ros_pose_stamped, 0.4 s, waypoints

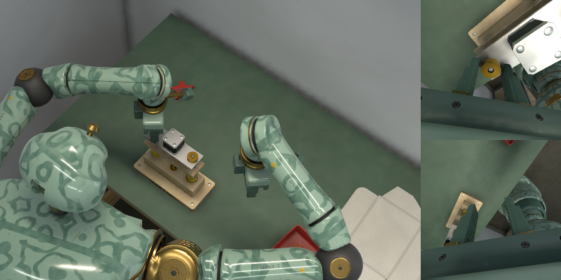R 345 -323 286, 0 1 -100, -92 -40 0, 42. L 456 -50 191, 0 0 -100, -94 -35 0, 35. Base. Camera -310 -382 1578, 49 12 -86, 31 -95 4
right_pose: {position: {x: 0.3448, y: -0.3226, z: 0.2863}, orientation: {x: -0.836, y: 0.549, z: 0.003, w: 0.002}}
right_gripper: {position: 0.0421}
left_pose: {position: {x: 0.4560, y: -0.0505, z: 0.1911}, orientation: {x: -0.822, y: 0.570, z: 0.001, w: 0.002}}
left_gripper: {position: 0.0347}
base: {forward: 0.0000, left: 0.0000, turn_left: 0.000}

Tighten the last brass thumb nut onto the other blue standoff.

right_pose: {position: {x: 0.3447, y: -0.3225, z: 0.2865}, orientation: {x: -0.836, y: 0.549, z: 0.003, w: 0.002}}
left_pose: {position: {x: 0.4559, y: -0.0504, z: 0.1916}, orientation: {x: -0.993, y: 0.116, z: -0.001, w: 0.003}}
base: {forward: 0.0000, left: -0.0001, turn_left: 0.000}
